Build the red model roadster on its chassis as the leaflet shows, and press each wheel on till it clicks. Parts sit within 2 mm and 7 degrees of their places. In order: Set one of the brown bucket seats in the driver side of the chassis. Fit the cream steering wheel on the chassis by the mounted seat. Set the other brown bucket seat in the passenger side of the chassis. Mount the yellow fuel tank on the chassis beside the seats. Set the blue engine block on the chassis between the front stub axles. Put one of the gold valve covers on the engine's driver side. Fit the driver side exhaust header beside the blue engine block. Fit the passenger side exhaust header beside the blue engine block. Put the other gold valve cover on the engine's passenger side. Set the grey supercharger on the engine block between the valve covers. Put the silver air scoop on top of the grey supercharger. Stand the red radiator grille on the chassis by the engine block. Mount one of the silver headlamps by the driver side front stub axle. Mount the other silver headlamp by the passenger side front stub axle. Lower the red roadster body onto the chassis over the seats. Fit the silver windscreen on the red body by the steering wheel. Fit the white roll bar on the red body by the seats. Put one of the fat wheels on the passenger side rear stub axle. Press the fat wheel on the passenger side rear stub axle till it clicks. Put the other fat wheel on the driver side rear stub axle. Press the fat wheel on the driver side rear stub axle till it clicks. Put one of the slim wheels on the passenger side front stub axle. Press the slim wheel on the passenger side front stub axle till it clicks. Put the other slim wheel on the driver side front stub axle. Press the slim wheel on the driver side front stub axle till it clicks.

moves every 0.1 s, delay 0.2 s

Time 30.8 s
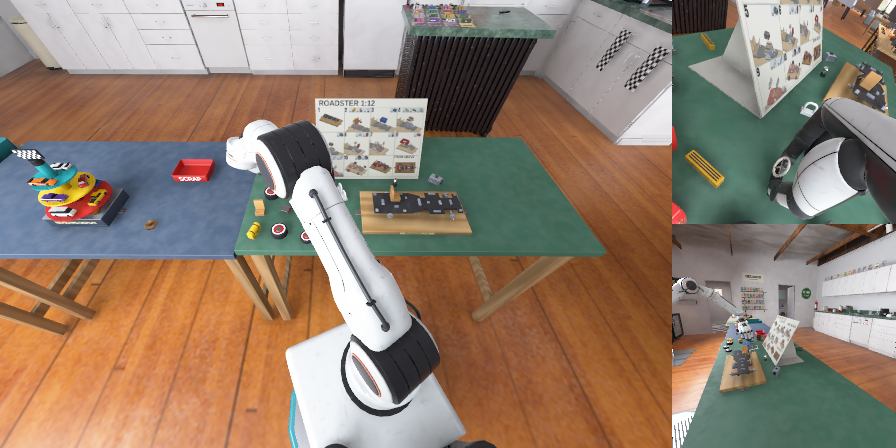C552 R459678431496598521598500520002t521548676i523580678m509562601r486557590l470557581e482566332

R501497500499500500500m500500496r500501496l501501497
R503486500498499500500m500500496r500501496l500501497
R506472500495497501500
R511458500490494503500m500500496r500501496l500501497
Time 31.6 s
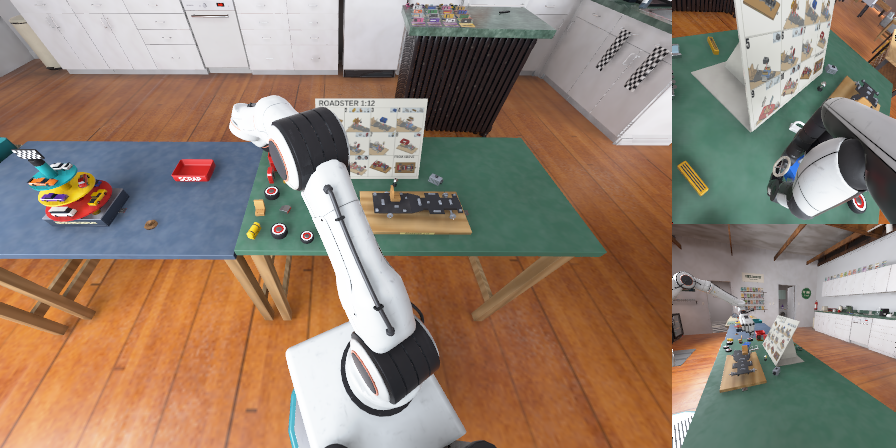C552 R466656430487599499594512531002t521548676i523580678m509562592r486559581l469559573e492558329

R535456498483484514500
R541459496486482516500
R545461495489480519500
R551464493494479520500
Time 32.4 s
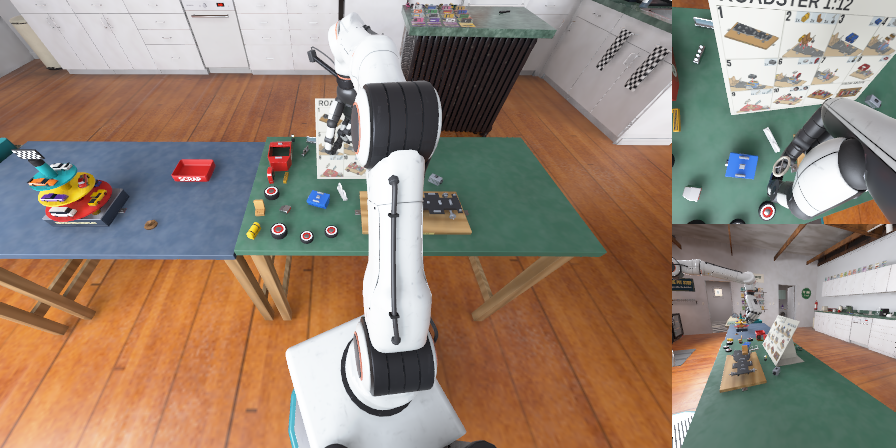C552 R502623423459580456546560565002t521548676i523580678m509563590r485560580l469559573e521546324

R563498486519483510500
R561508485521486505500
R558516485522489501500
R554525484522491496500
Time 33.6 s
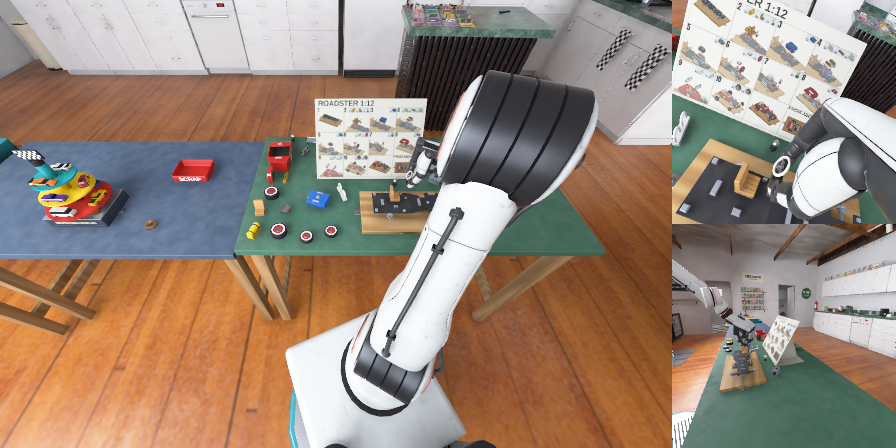C552 R563654412478598500506501600002t521548676i523580678m509563590r485560580l469559573e538537302

R498517498501500499500
R498510499
R499505500
R499503500
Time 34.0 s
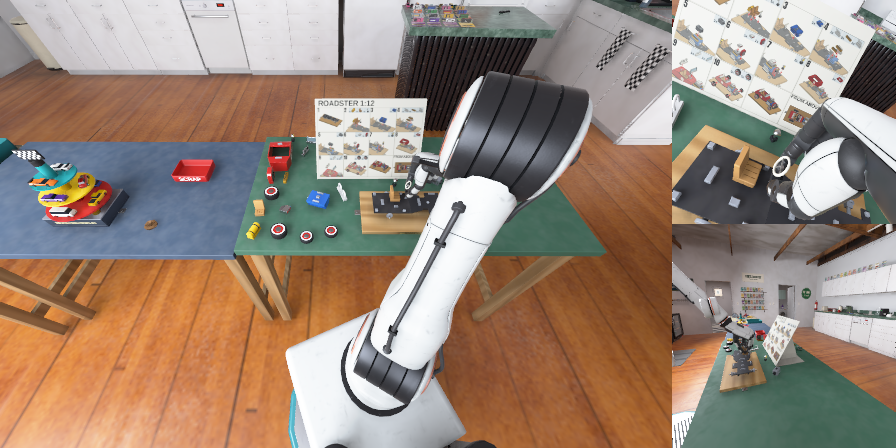C552 R563661412480598502506500600002t521548676i523580678m509563590r485560580l469559573e539538304

hold
hold
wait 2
Rt502513497i502488496m500501499r500501499
R499500498
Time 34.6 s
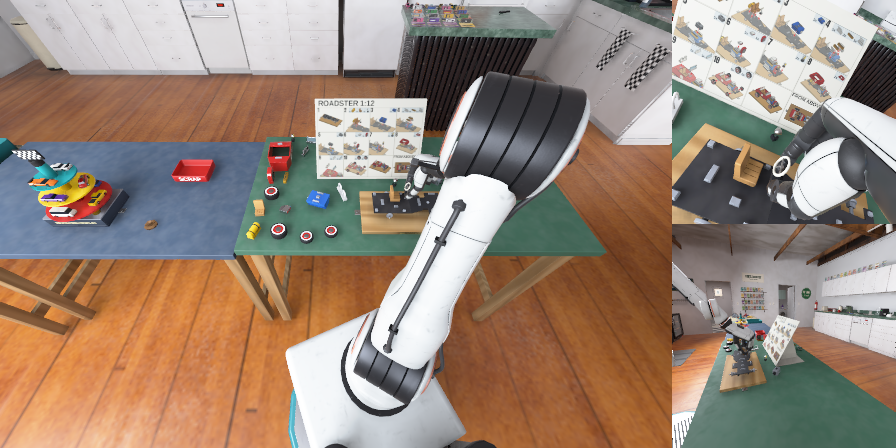C552 R562661412480598502506500600002t521548676i523580678m509563590r485560580l469559573e539538305

R498500498
hold
hold
hold
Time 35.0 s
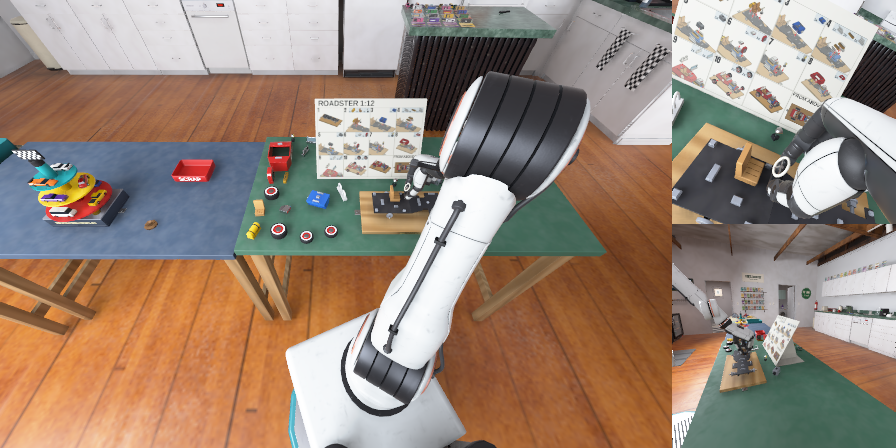C552 R562662412480598502506500600003t521548677i523580678m509564589r486561580l469559573e539538305

R500499500
R501499500499501501500
R501501500
R500502500
R499503500
R499503499
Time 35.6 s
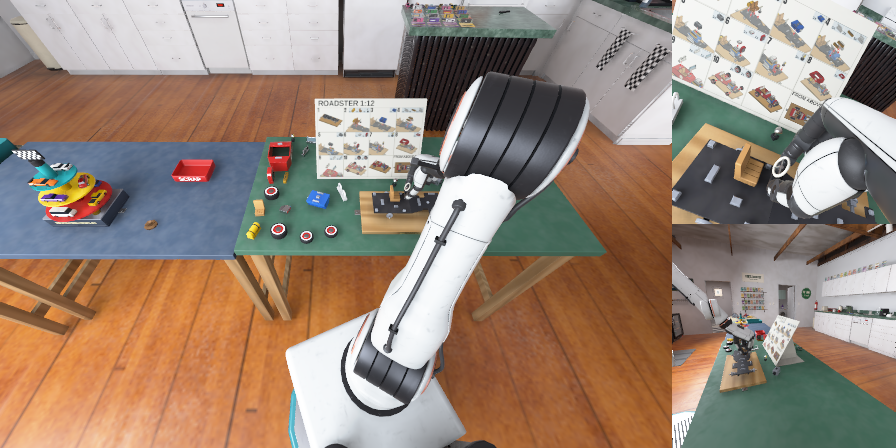C552 R562662412479598501507501600003t521548677i523580678m509564589r486561580l469559573e540539306

R500504499
R500504499
R500504499
R500503499
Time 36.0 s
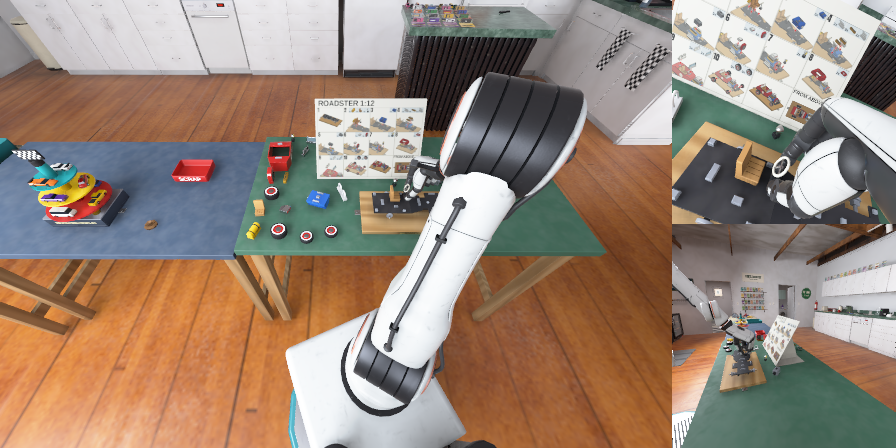C552 R562664412479598501507501600003t521548677i523580678m509564589r486561580l469559573e540539307

R500503499
R499502499
R500499500
R499500499
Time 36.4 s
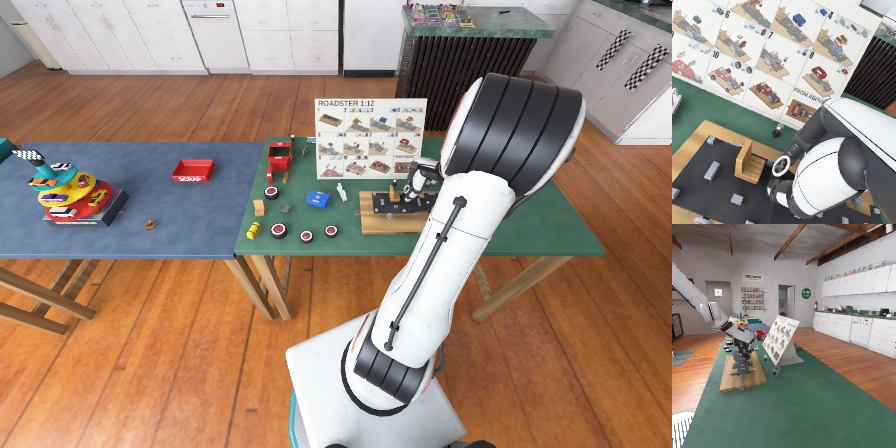C552 R562665412479598501507500600003t522548677i523580678m509564589r486561580l469559573e540539307

R499500499
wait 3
Rt502512496i502489496
Rt501506498i501495498
R499499499t500499500i499500500
Ri500501500
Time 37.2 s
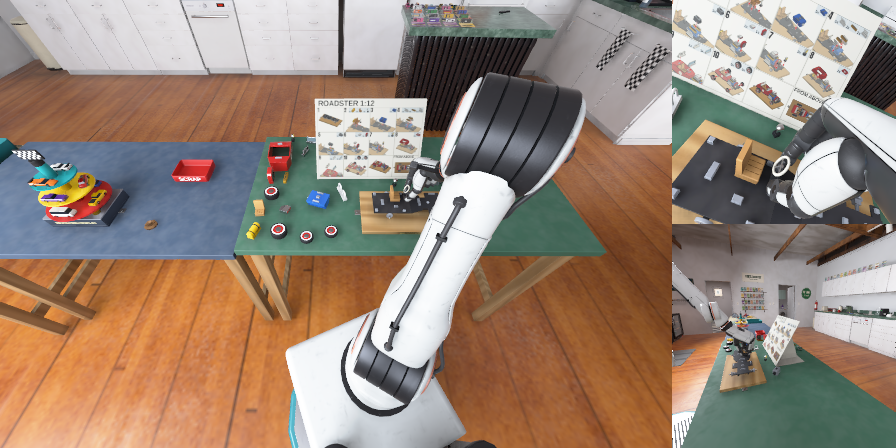C552 R562665412479598501507501600003t522548677i523581678m509564589r486561580l469559573e540539307

Rt500498500i500501500
Rt500498500i500502500
Rt500497500i499503500
Rt500492500i499511500m500501504r500500504l500500503
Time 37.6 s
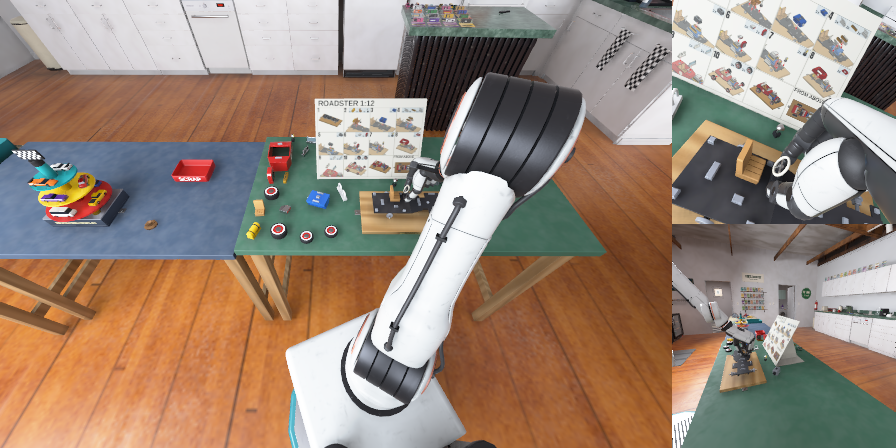C552 R562665412479598501507501600007t522545677i523583678m509564589r486561580l469559573e540539307

Rt500488500i499515500m500498509r500499506l500499505
Rt500492500m500495509r500495507l500498505
Rm500498509r500497507l501497508
Rm499502505r500501505l502497505
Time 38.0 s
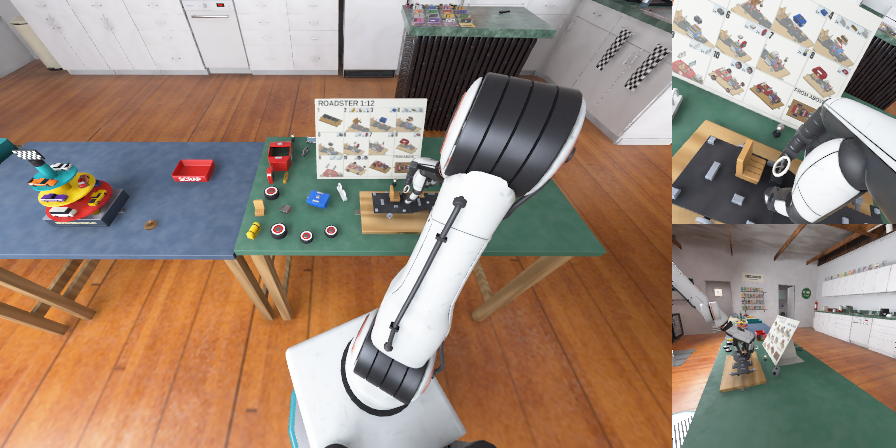C552 R562665412479598501507501600023t521535677i522596678m509562597r486559586l469558577e540539307

Rm499502505r500501505l501498504
R500497500r500500503l501500502
R500485500l500500502
R500471499m500499502r500499502
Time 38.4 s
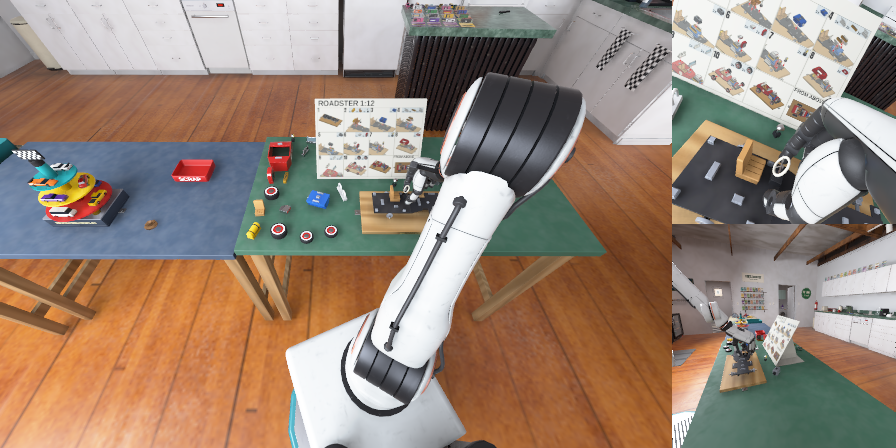C552 R562664412479598501507501600025t521535677i522599679m509562604r486558593l470555584e540539307

R498464499
R493467499t500504500i500495500
R479478500497500500500t500509500i500490500
R463489500495499499500t500503499i500496499
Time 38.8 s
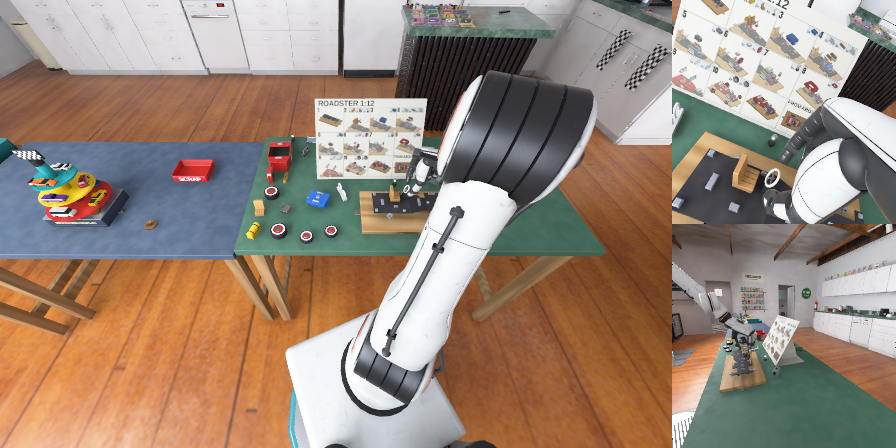C552 R561651412479598501507500600023t521535677i522598679m509561605r486557594l469555585e536536300

R448497501493498498500t500507499i500492498m500500498r500500498l501501498
R439501501491498498500t500503500i500495500m500501500r500500499l501500500
R435503502489498498500t500502500i500497500r500500501
R435504502489498498500t500502500i500498500m500500501r500500501
